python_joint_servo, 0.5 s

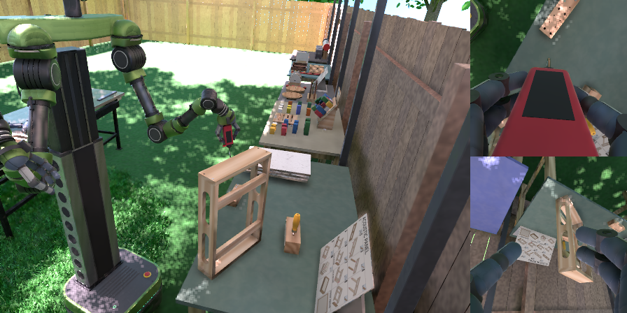R joints 53 27 129 38 -108 -153, 451 -475 1371, 39 42 -82, -77 63 -5, 55, tips 0 -37 145, 12 35 146, -12 36 147. L joints 6 18 117 -30 -93 -158, 568 348 1234, 6 16 -98, 72 67 16, 35, tips 0 25 144, 12 -27 146, -12 -27 146. Torso joints 831. Base. Camera 1229 -900 1867, -39 80 -46, 88 47 6
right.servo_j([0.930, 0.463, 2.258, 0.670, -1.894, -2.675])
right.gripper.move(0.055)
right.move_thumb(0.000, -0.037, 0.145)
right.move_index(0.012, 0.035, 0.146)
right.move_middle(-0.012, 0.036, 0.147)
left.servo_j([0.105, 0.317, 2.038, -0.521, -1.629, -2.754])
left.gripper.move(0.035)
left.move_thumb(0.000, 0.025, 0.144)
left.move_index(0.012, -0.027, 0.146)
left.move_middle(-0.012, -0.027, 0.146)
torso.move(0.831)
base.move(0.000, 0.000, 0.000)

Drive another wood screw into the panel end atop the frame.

right.servo_j([0.930, 0.462, 2.258, 0.669, -1.893, -2.676])
right.move_thumb(0.000, -0.036, 0.145)
left.servo_j([0.377, 0.225, 1.862, -0.349, -1.369, -2.771])
left.gripper.move(0.020)
left.move_thumb(0.000, -0.016, 0.121)
left.move_index(0.012, 0.009, 0.132)
left.move_middle(-0.012, 0.009, 0.131)
